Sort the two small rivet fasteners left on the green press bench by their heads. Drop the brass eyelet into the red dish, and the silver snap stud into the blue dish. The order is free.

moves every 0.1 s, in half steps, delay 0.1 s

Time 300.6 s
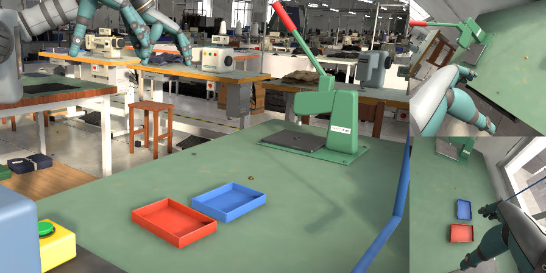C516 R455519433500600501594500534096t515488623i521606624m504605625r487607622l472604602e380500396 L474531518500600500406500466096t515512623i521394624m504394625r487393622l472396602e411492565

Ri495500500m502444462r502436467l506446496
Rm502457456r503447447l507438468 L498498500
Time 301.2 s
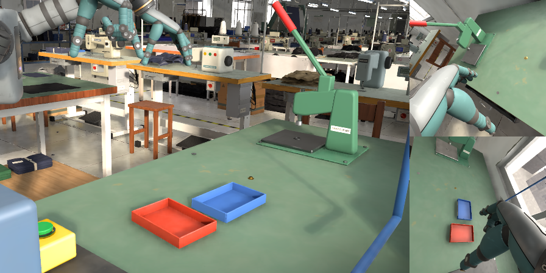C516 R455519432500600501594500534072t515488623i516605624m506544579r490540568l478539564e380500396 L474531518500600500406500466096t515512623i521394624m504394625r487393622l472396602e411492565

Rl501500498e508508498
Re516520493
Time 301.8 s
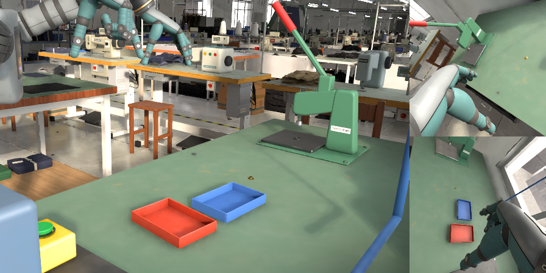C516 R456519433500600501594500534069t515490624i515603625m506544574r490540567l478539560e384505395 L474530518500600500406500466096t515512623i521394624m504394625r487393622l472396602e411492565

R508516534500494500500t500512500i500487497 L485496519
R515524547500492500500t500510495i500487490 L481492525
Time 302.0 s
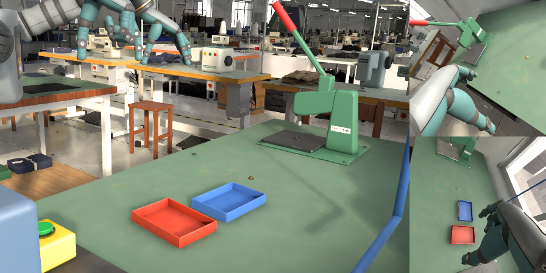C516 R456521435500600501593500535056t515498624i515595625m506544574r490540567l478539559e385505395 L473530520500600500406500466096t515512623i521394624m504394625r487393622l472396602e411491566

R521532561502492500500t500512489i501486484 L480490535
R524540573502492500500t500512483i501489485 L474490541
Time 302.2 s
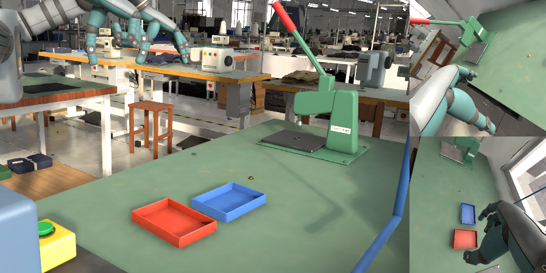C516 R459524441500600501592500539044t515505622i515585619m506544574r490540567l478539559e389506395 L471529523500600500406500466096t515512623i521394624m504394625r487393622l472396602e409491569

R526544579502492500500t500510486i501490491 L469486548
R528546581502490502500t501511492i501490498 L465482556
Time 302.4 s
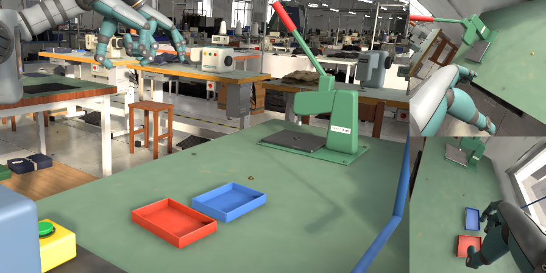C516 R462529450499600502591500541032t516513612i516577609m506544574r490540567l478539559e395508395 L468528527500600500406500466096t515512623i521394624m504394625r487393622l472396602e407491574

R529548583502490502500t501511497i500495500 L463480562
R529548583502492500500t501505499i501495500e607592550 L461480564
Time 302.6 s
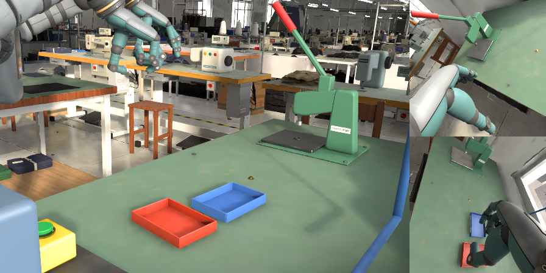C516 R465534459498600502589501545024t516519607i517571608m506544574r490540567l478539559e407514397 L464526534500600500406500466096t515512623i521394624m504394625r487393622l472396602e404490579

R529548583502494500500 L463480560
R527548583502492500500 L465482552
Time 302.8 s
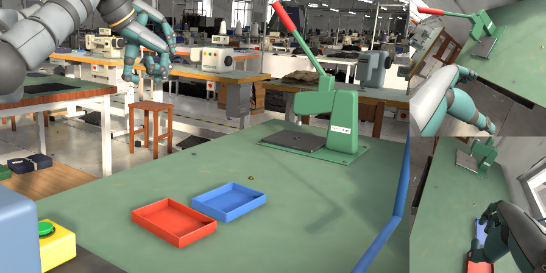C516 R469540468498600503588501548018t517523606i517570608m506544574r490540567l478539559e419525403 L461524541500600500406500466096t515512623i521394624m504394625r487393622l472396602e399490586

R526550581502492500500t500501500i500499500 L470486544
R526552579502492500500t500501500 L476490537
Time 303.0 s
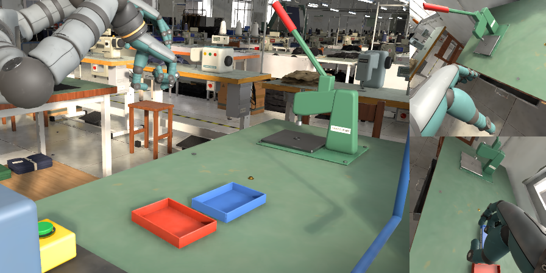C516 R472545477497600503586501550019t517522606i517568608m506544574r490540567l478539559e427531410 L457522546500600500406500466096t515512623i521394624m504394625r487393622l472396602e395490590

R526552579502494500500t500502500 L480492531
R528552579502494498500i500498500r500501499 L483494523
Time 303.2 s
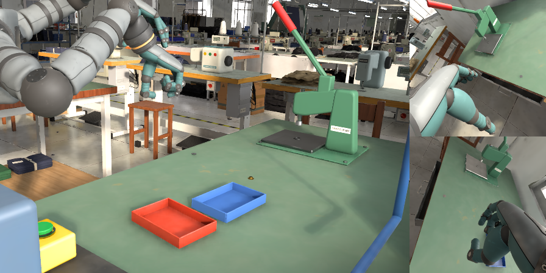C516 R475552486496600504585501553017t517524606i517568608m506544574r490540567l478539559e432536416 L455521550500600500406500466096t515512623i521394624m504394625r487393622l472396602e392490594

R528552579502492498500i499500500e530542566 L489496515
R526554577502492500500t501501500i500501500e526542569 L492498508
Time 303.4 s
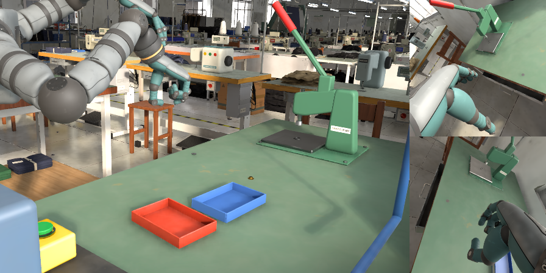C516 R479557495497600504584500555016t517525606i517567608m506544574r490540566l478539559e436540423 L453521552500600500406500466096t515512623i521394624m504394625r487393622l472396602e390491595

R526558577500494500500t500501500i500501500e522534565
R526558575502494500500t500501500
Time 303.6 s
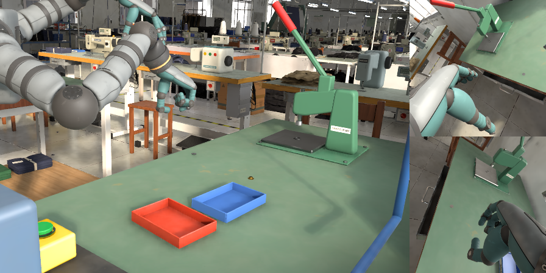C516 R482564504496600505582501557016t517525606i517568608m506544574r490541566l478539559e439545431 L453521553500600500406500466096t515512623i521394624m504394625r487393622l472396602e389491596

R526556575502494500500
R526558571502494500500
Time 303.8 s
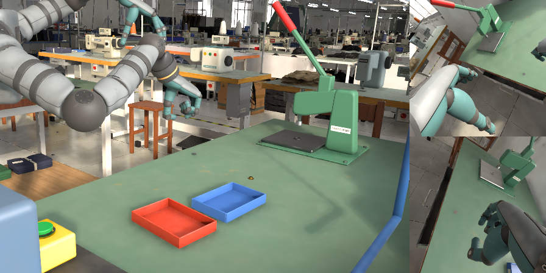C516 R486572515495600505580501560015t517526606i517568608m506544574r490541566l478539559e442549441 L453521553500600500406500466096t515512623i521394624m504394625r487393622l472396602e389491596

R524558567502494498500
R521556557502496498500
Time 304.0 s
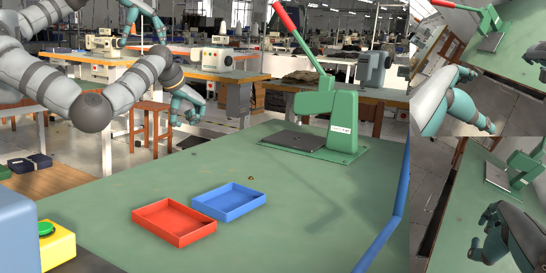C516 R488579522495600505579501562015t517526606i517568608m506544574r490541566l478539559e442551448 L453521553500600500406500466096t515512623i521394624m504394625r487393622l472396602e389491596

R517550547502496500500
R514544535502496500500
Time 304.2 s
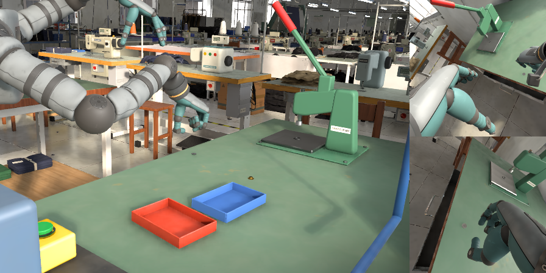C516 R490584528495600505578501563015t517526606i517568608m506544574r490541566l478539559e442553453 L453521553500600500406500466096t515512623i521394624m504394625r487393622l472396602e389491596

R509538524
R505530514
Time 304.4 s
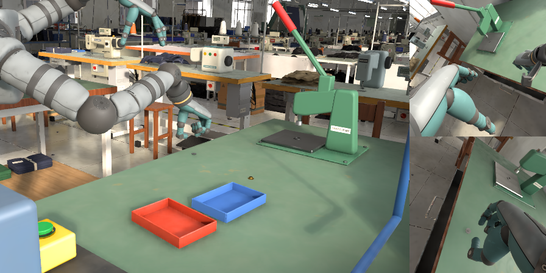C516 R492589531495600505577501564015t517526606i517568608m506544574r490541566l478539559e442554456 L453521553500600500406500466096t515512623i521394624m504394625r487393622l472396602e389491596

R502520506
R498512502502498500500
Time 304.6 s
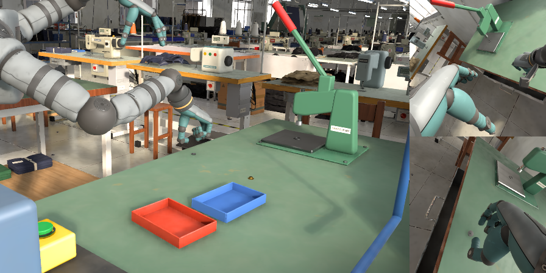C516 R492591532495600505577501564015t517526606i517568608m506544574r490541566l478539559e442555457 L453521553500600500406500466096t515512623i521394624m504394625r487393622l472396602e389491596

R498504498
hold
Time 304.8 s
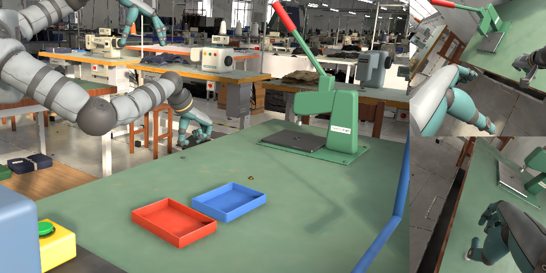C516 R492592532494600506576500565015t517526606i517568608m506544574r490541566l478539559e441555457 L453521553500600500406500466096t515512623i521394624m504394625r487393622l472396602e389491596

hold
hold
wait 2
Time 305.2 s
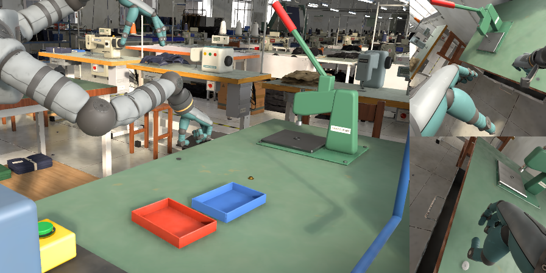C516 R492592532495600506576500564015t517526606i517568608m506544574r490541566l478539559e441555457 L453521553500600500406500466096t515512623i521394624m504394625r487393622l472396602e389491596

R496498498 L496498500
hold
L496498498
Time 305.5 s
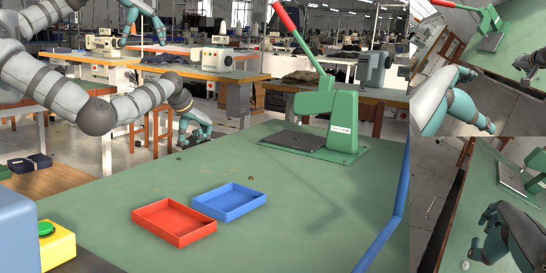C516 R492592532495600506576500564015t517526606i517568608m506544574r490541566l478539559e441555457 L453521553500600500406500466096t515512623i521394624m504394625r487393622l472396602e389491596

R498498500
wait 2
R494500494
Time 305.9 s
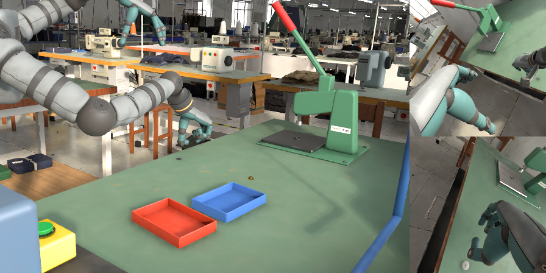C516 R492592532495600506576500564015t517526606i517568608m506544574r490541566l478539559e441555457 L453520553500600500406500466096t515512623i521394624m504394625r487393622l472396602e389491596

R487504489
R481506477
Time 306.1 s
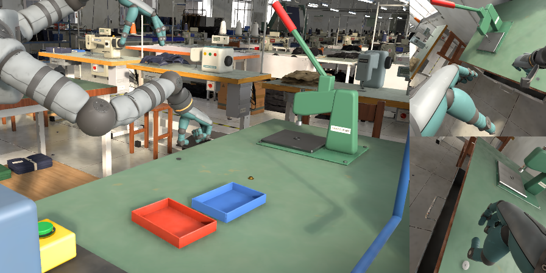C516 R491592532495600506576500564015t517526606i517568608m506544574r490541566l478539559e441556455 L453521553500600500406500466096t515512623i521394624m504394625r487393622l472396602e389491596

R472508465
R470512464
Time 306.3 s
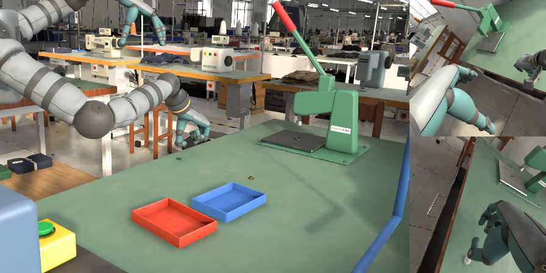C516 R489593529495600506576500564015t517526606i517568608m506544574r490541566l478539559e439557451 L453521553500600500406500466096t515512623i521394624m504394625r487393622l472396602e389491596

R472516465
R479520475 L498500500
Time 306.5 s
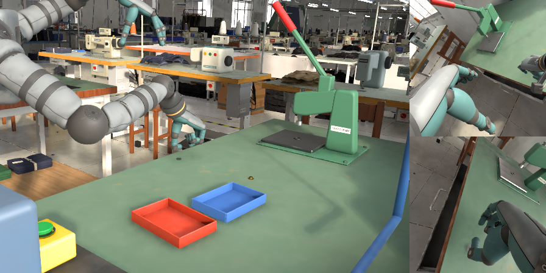C516 R486595525495600506577500564015t517526606i517568608m506544574r490541566l478539559e437559446 L453520553500600500406500466096t515512623i521394624m504394625r487393622l472396602e389491596

R485522483
R489522489
